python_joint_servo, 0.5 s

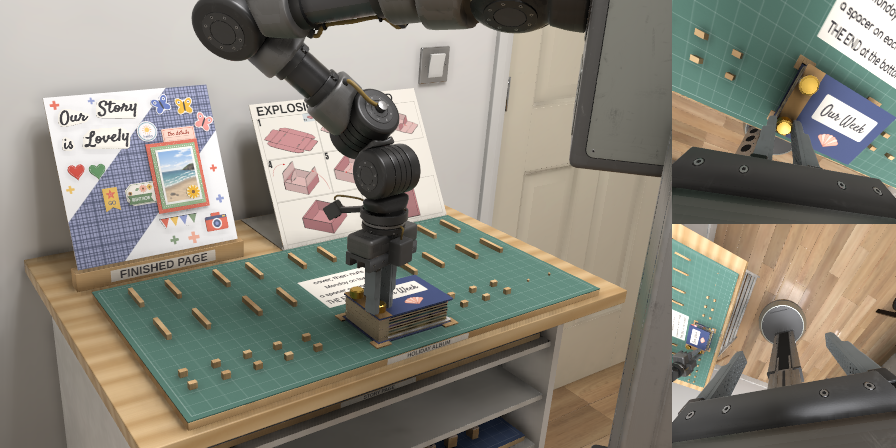R joints 158 7 -123 137 -27 33 -141, 305 -86 1318, 0 0 -100, 0 -100 0, 110. L joints 50 80 -113 133 -39 -43 8, 172 418 916, 0 0 -100, 90 -43 0, 21. Torso joints 918. Base. Camera -842 189 1448, 89 27 -37, 30 -95 3
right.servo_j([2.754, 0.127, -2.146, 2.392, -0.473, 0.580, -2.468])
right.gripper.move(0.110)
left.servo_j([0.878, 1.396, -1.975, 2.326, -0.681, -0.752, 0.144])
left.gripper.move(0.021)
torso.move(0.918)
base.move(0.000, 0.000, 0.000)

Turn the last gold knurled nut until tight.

right.servo_j([2.752, 0.126, -2.147, 2.392, -0.473, 0.577, -2.468])
left.servo_j([0.873, 1.393, -1.968, 2.322, -0.687, -0.750, -1.007])
left.gripper.move(0.012)
torso.move(0.919)
